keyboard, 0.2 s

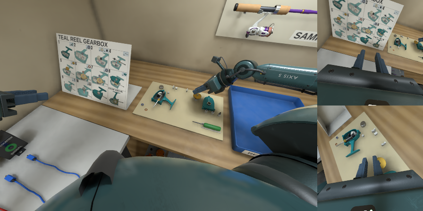R 185 388 438, -57 76 31, 63 16 76, 17. L -340 232 242, 22 57 79, 96 0 -27, 30. Base. Head -20 49. Camera 473, 0 75 66, 100 0 0

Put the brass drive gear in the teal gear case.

R> d21 s1 i6 q8 j3
